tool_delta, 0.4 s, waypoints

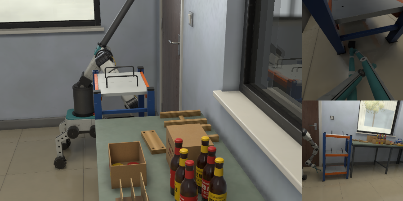R -147 1514 2711, 0 56 -83, -81 49 33, 48, tips 0 79 173, -2 8 213, -1 -3 212. Base. Camera 1620, 0 34 94, 100 1 0

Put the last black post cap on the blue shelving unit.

R487501574508507453498t500501500i498497499m501502500 B500500500
